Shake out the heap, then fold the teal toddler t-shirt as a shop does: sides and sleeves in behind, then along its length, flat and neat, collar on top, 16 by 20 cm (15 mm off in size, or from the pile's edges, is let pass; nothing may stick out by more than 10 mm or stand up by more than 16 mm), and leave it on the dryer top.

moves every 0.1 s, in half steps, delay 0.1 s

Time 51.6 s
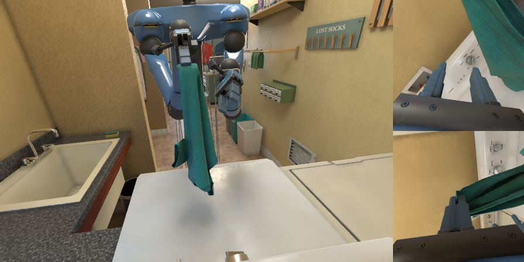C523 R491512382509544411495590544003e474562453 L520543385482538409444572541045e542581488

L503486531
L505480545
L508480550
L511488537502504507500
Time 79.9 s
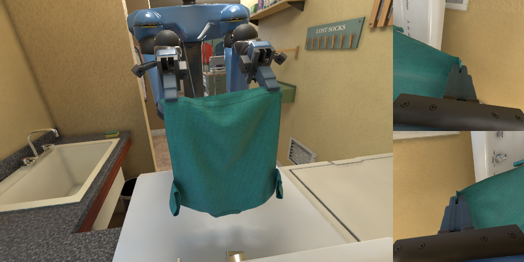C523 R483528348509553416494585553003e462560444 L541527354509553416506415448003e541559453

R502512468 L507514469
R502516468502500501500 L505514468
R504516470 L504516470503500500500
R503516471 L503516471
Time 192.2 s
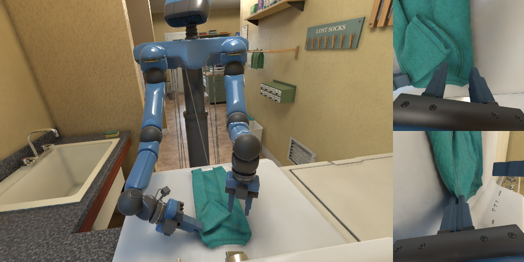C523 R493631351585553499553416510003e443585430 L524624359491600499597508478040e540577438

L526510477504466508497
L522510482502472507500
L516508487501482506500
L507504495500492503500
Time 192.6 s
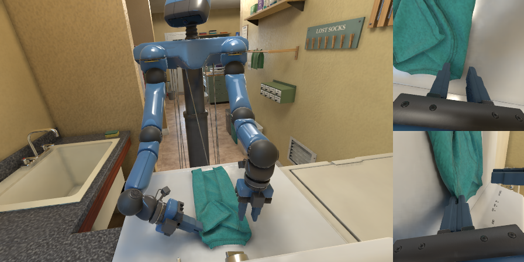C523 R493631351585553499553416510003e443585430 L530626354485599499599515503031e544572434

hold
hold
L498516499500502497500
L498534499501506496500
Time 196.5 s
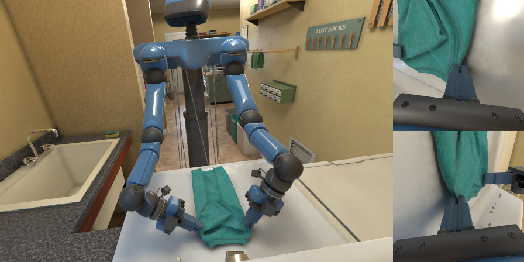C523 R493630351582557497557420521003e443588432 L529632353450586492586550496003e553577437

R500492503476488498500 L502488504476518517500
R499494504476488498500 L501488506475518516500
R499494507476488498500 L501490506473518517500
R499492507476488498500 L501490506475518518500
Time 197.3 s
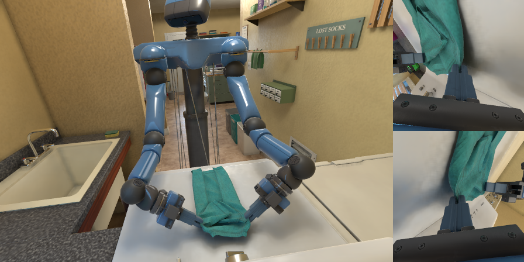C523 R493627353584553491548434558003e443594438 L530628356426564480565560453003e560589446

R500488510473486496500 L500486510472518506500
R501486511471486495500 L501486511471518505500
R500486513471488495500 L500486513471518505500
R499484514471488495500 L499486514471518505500
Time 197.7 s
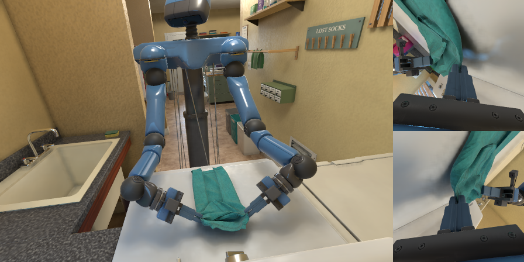C523 R493625356586549488540447575003e442598442 L530625358420555478554551433003e562592449

R499484517469486493500 L499484514469518503500
R499484517469486493500 L497486516469516503500
R499484517471488495500 L497486516469516503500
R498486519471488495500 L499488517471518505500
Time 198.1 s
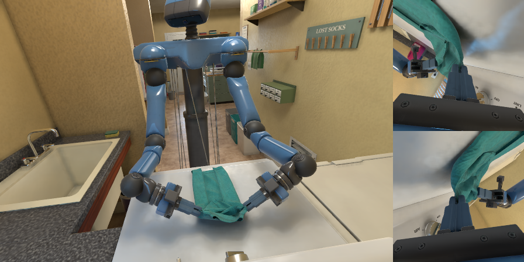C523 R493622359590543487530465589003e441602446 L529622361415548476543534416003e563596453

R499486520471488495500 L499488517471518505500
R499488520471486495500 L499488517469518503500
R501488518471486495500 L499490517469518503500
R501492518471488495500 L499494517472518503500
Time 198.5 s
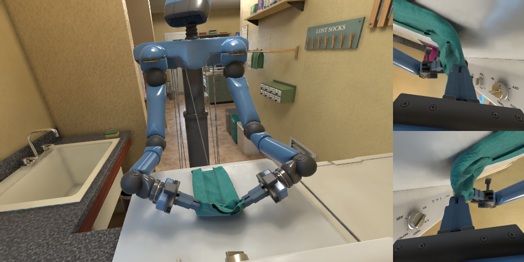C523 R493619363592536487520485597003e441605450 L529619365411540478530515406003e563598455

R498494519470488499500 L499496517472518500500
R498496519470488502500 L500498516470518499500
R499498520472490503500 L500498516471518497500
R499498520472490503500 L500498516471520497500
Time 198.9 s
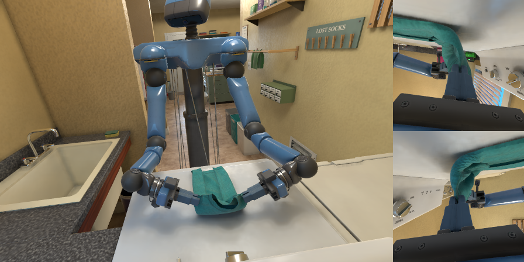C523 R493618367593533487511507599003e440607454 L529619368408535482516493402003e564599456

R499498520471488505500 L500498516470520496500
R501500521472488506500 L500500516470520496500
R501500521472490506500 L500500516473518496500
R501498521471490505500 L500500516473518496500
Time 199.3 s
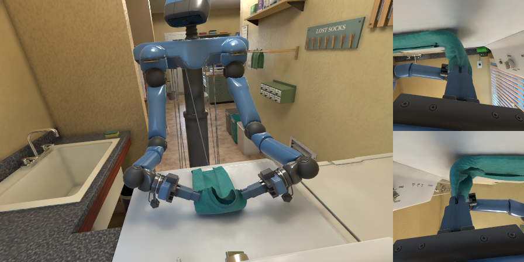C523 R493618372593534488503528596003e440610458 L529619371406533488501471404003e565598456

R502498522471490505500 L500500516470520496500
R502498522471490505500 L502500517470520496500
R502498522471490505500 L503500515473518496500
R502498522471488505500 L502502517473518496500
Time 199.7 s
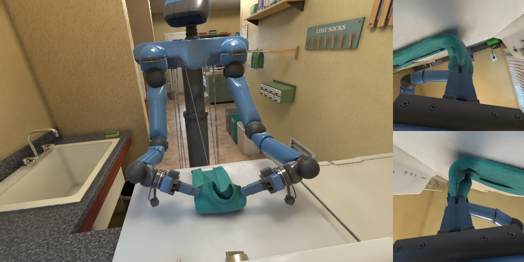C523 R493617376593535487494549587003e441613462 L530619375406534494487451414003e565598456

R502500522472488506500 L500502516470520496500
R502500522472490506500 L502502517470520496500
R503502525472490506500 L502502517471520497500
R503504525472490506500 L501504518473520496500
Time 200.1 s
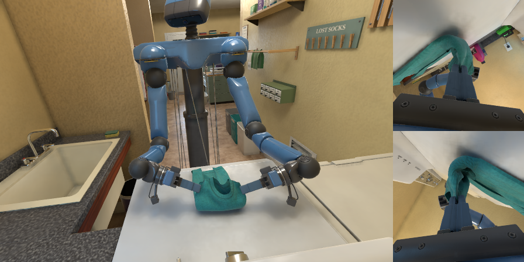C523 R494618381592537486485566574003e441615467 L530620378407536500474434430003e565598456

R503508525472490506500 L501506518473520496500
R501508524474490507500 L502506520474520497500
R502508520479492507500 L502506514478516498500
R502506514486494504500 L501504508486510499500
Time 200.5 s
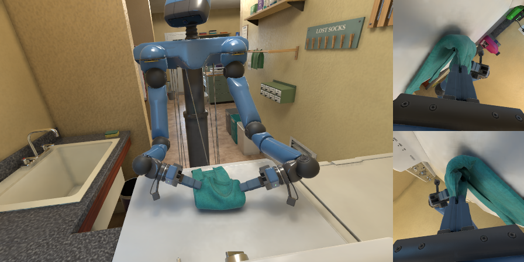C523 R494619387591539485476578558003e442617472 L531621382408538507464422449003e565598456

L501502506493506499500
hold
hold
hold
hold
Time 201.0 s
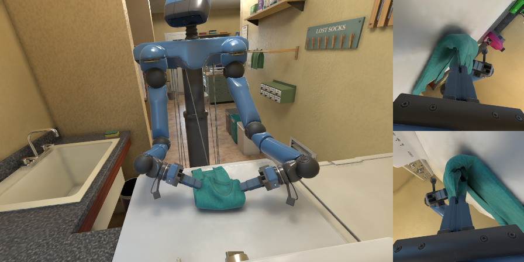C523 R494620388591539486474580554003e442618474 L531621383408539508462420454003e565598456

R501502506494498501500 L500502503494502501500
R502506510489496504500 L502504504488506498500
R505508517485494506500 L504506508486510499500
R505510519483494505500 L503508512483514499500
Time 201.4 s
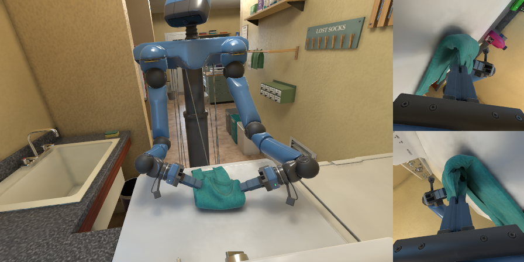C523 R495621389590541485471582550003e442618475 L531622384409540509460418460003e565598456

R504512521481494505500 L502508517480516499500
R501510521481494505500 L501508521480514499500
R498508524485492506500 L500506523484510497500
R497508526488490506500 L498506524487504497500
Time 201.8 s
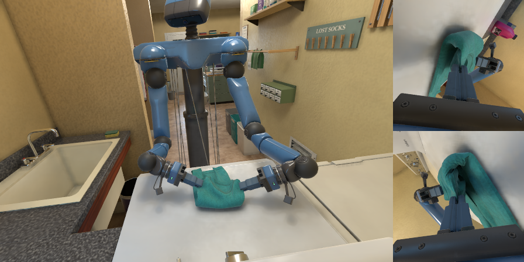C523 R495623394589542484466586537003e442620480 L531624387410542513456413476003e564599457

R496506527491490505500 L496504530488500496500
R495506529492490507500 L495504535490500497500
R495506529492490507500 L496504537493500497500
R496506527493490505500 L497504539493498497500
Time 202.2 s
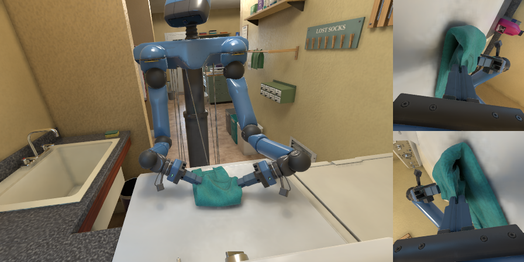C523 R494625400588545487459587528003e442621484 L531625394411545509454413484003e563606464

R496504525493488505500 L496504537494496498500
R492502522496488505500 L492502535496494499500
R491504521497486503500 L491502534497492497500
R489504520497486503500 L489502532498492496500
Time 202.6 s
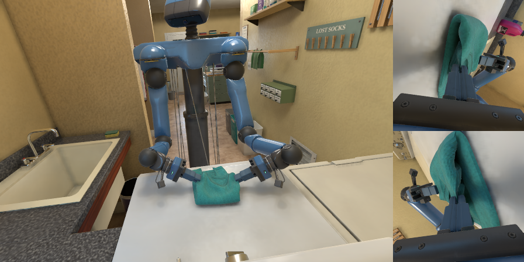C523 R493626405587548493454586521003e442621486 L530626402412547504452413485003e561612474

R486502517497486503500 L488502531500492497500
R487500516497486503500 L486502530498492499500
R490500512499488502500 L488500524498494499500
R492500507499492502500 L492500517498496499500
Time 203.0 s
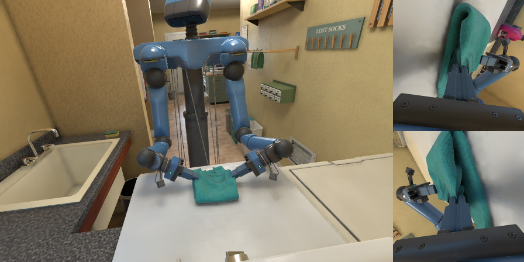C523 R491627409587550501451586515003e442621485 L527627409413549498452414483003e558617484

R495500503 L495500509
R499500502
hold
hold
hold
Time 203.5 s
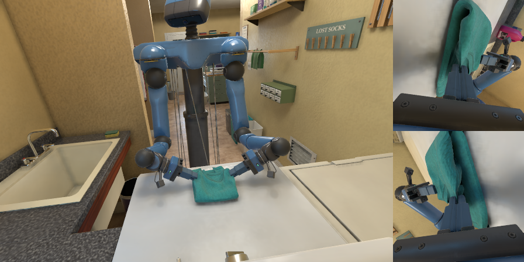C523 R490627409586550503450586513003e441621484 L526627410413550496451414483003e557618487

R499500504500498500500 L498500506
R497500510500496500500 L496500512499498502500
R494500513498494499500 L494500521499496502500
R492500517498494499500 L493500525499496502500
R493502518500494497500 L492502527499496502500
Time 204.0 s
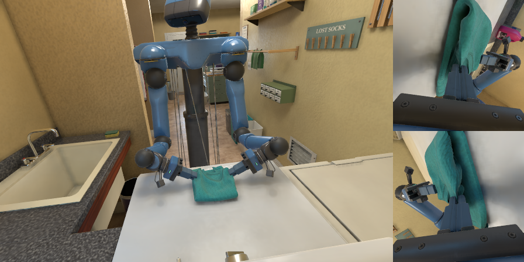C523 R489627412587550506450586511003e441621485 L525627414413549494452414482003e556619492

R493504518498494496500 L490504525496496502500
R493506518495492496500 L491506524493496502500
R495508519493490497500 L492506522493498502500
R496508515494492498500 L495506516493500502500
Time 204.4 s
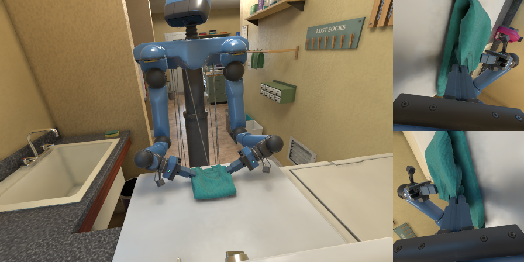C523 R488628415587548508452587508003e441621487 L524628418413548490454413483003e554621498

R498504509496494499500 L496506512494502501500
R499502504
L500502503
hold
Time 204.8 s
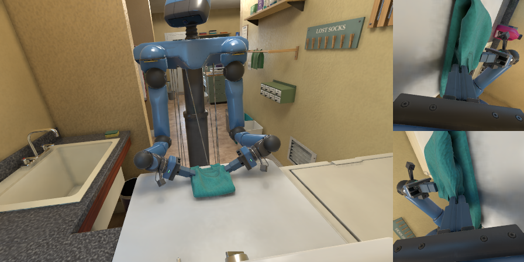C523 R487629417588547511452588503003e441621488 L523629421412547489455412487003e553622502

hold
hold
R500490497503502500500 L498490499503498503500
R498482496508504499500 L501482496509496505500
R499476494514506496500 L502476494512492507500
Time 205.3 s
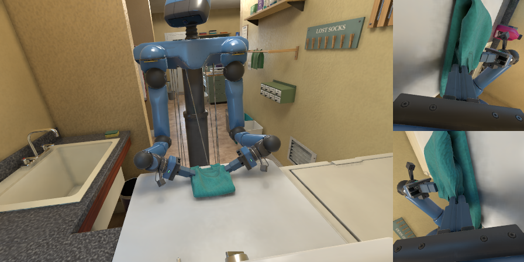C523 R487628417588547511452588504003e441621488 L523628421412546489455412485003e553622502

R501472493518508494500 L501472493515490510500
R501470493519510495500 L501468493518490509500
R499470492521510496500 L501470493520490511500
R500472490524508496500 L501472493520490511500
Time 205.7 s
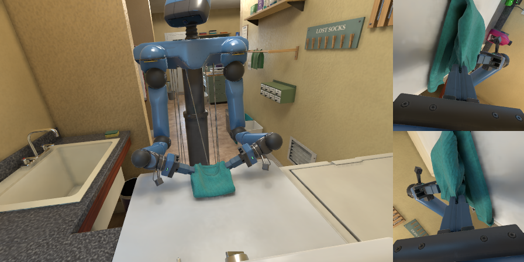C523 R487623416590543511456588518003e440621485 L523622420410542489462412472003e554621500

R502474488524508496500 L501474493520490511500
R501476493522508495500 L501476493520490511500
R500478497519506495500 L500478497520488511500
R498482506517502498500 L497480510517490508500
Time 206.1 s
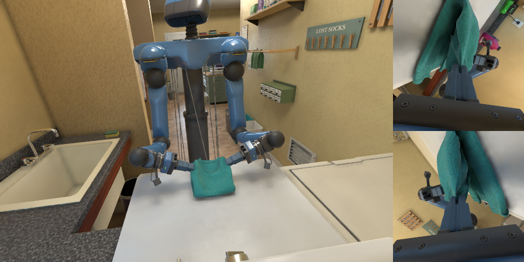C523 R487617414592537512461585536003e440620482 L523617418408537488471415456003e555621498

R496484515513500500500 L494484521511490506500
R495488516508500499500 L495490522506492505500
R496494515506498499500 L495492519505496504500
L497496510
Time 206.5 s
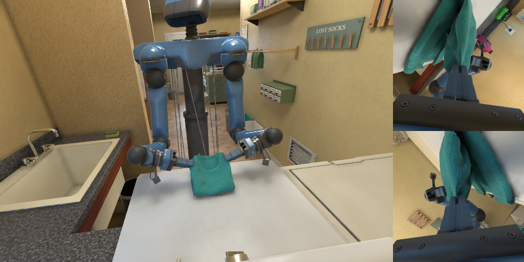C523 R486613416592535515462581544003e440620482 L522613421407534484479418447003e554622502

R500498503501500498500
R500500500
hold
hold
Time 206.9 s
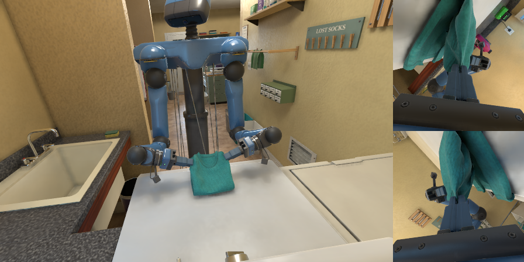C523 R486613417593534516462581545003e440620482 L522613422407534484480419446003e554622503

hold
R499504504494498501500 L499504504497502497500
R499512507489496501500 L499512507491504495500
R497518510483494502500 L497520510483506492500
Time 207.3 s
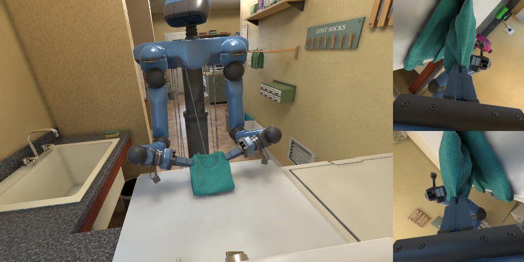C523 R486614417592535516462582543003e440620483 L522613423407534484479418447003e554622503

R497522513478492502500 L496524512480508489500
R497526513476492504500 L497526513480510489500
R497528513478492502500 L498526512479510488500
R497528510478490502500 L498528509479510488500
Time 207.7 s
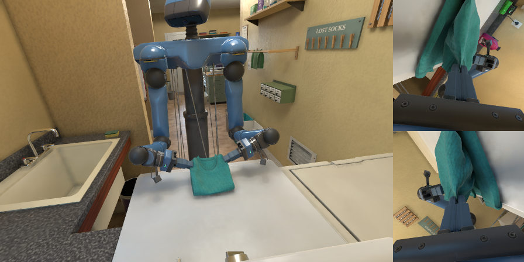C523 R486618419591539515458586528003e440621486 L521618425409538485470413460003e552622506

R498528509476490504500 L497528507479510488500
R498530509476490504500 L498530509480512489500
R498530509479490504500 L499530507480512489500
R499524507482492503500 L499524504485508490500
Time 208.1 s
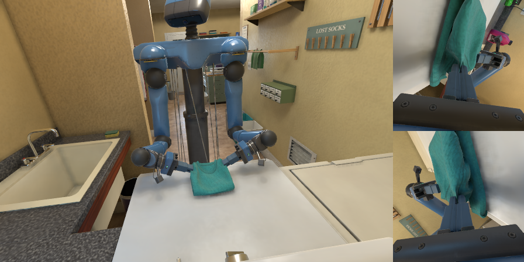C523 R485625422589544514455589509003e441622489 L521625427411544486460411477003e551623509

R499516504488494503500 L499516504491506492500
R500508503 L500508503495504496500
hold
L500500500
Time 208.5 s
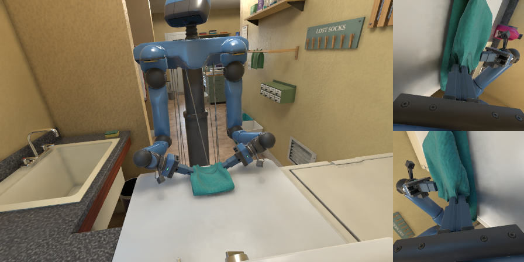C523 R485629423587547514453588499003e441622491 L521629428413547486455412486003e551623510

hold
hold
R501488496506504499500 L500486497505496504500
R502474491515508497500 L501474493512492507500
R503462487524510496500 L502464488520488513500
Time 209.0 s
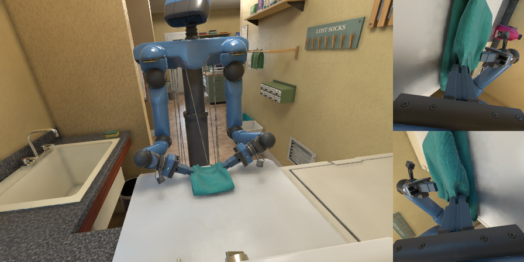C523 R485628422587547514453588502003e441622491 L521628428412546486456412484003e551623510

R503458484528512494500 L503458484526486516500
R503460484531514494500 L504458483529486515500
R503464484532516495500 L503464484529486515500
R505466484534516496500 L501468483529486515500
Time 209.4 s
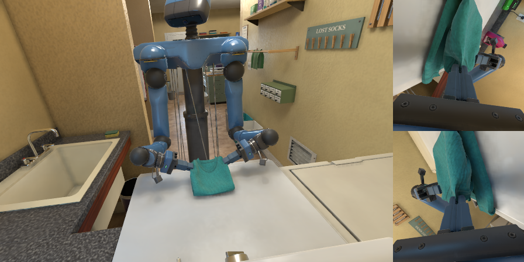C523 R486620419590540515457587524003e440621486 L521619424410540485467413464003e553622505

R505468484532516495500 L501468483529486515500
R504472483532516495500 L501470480529484515500
R504474483532516495500 L501474480529484515500
R505474481532514495500 L501476480529488515500
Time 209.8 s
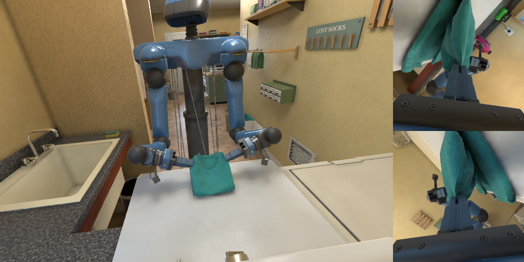C523 R487613415593533513465579549003e440620483 L522612420407533483482420443003e554622501

R505476478532514495500 L502476478530488517500
R506478477533514493500 L502476476530488517500
R507478475533514493500 L503478474529488518500
R507480475533512493500 L503480474529488518500
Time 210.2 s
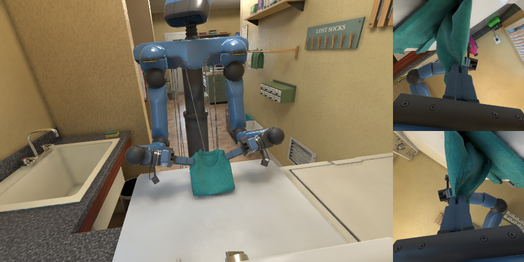C523 R488608411596526510475566571003e439619479 L522607415405526481497434425003e555621498

R506482474533512493500 L503482474529488518500
R506484474533512493500 L503484471529490515500
R505488471533512493500 L504488470529490515500
R505492471534512496500 L502490468530490514500
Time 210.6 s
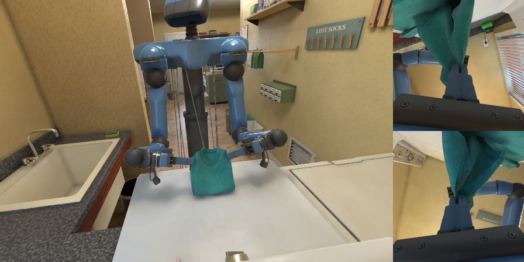C523 R489604405598519507485546587003e439618476 L522603409404519478511453412003e556620494

R507492469534512496500 L502492468533492513500
R507492469534512496500 L502492468533492513500
R507494469535510498500 L503494467531492512500
R507496469534510499500 L503494464531492512500
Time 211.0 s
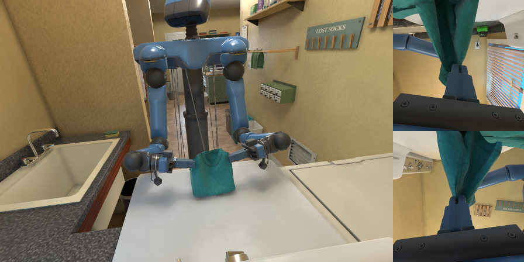C523 R490602397599514502495519598003e439617471 L523601401404514476521481404003e558618488

R508496468534510499500 L503496464534492512500
R508500465534510502500 L503500464534492509500
R506502467530510504500 L502504466530492504500
R503502480519506502500 L502502478519496502500
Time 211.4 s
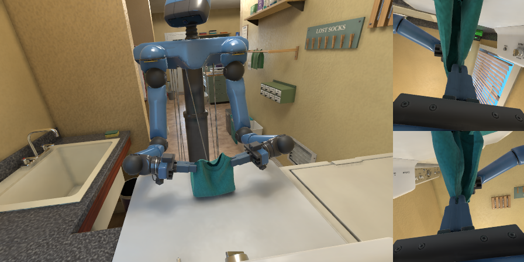C523 R492601390599514499501496600003e439615468 L523601394404513474527504404003e559616483

L502500494507498501500
R500500500502502501500
hold
L499498502
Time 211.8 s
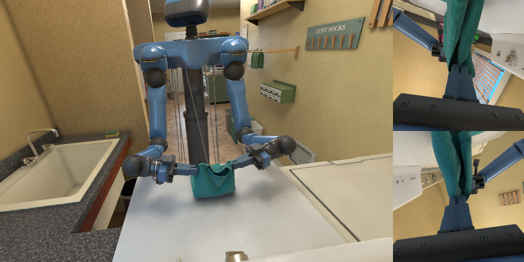C523 R492602388599515497505487599003e439614466 L524601391405515473529512405003e559615481

hold
hold
R503504487510502503500 L501506486513498500500
R505510471525506507500 L502512468527496498500
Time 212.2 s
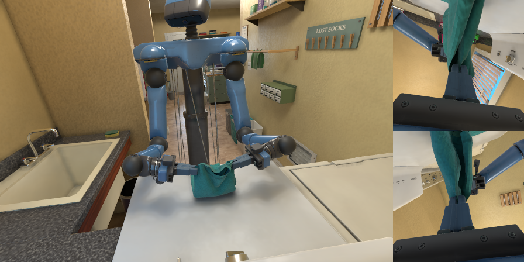C523 R492602388599515497505487599003e439615466 L524601391405515473529512405003e559615481

R506518461534510509500 L504516460534494499500
R507522459535510510500 L505520458534492499500
R507522462534510512500 L504522460534492499500
R508520465532510511500 L504520463535492498500
